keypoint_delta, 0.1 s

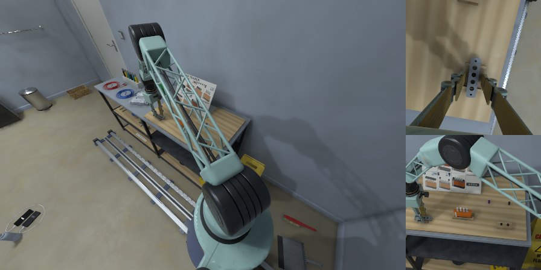R -402 809 954, 0 100 0, -57 0 -82, 46. Base. Camera 860, 0 75 66, 100 0 0

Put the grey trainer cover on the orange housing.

R500502500500500500500500500
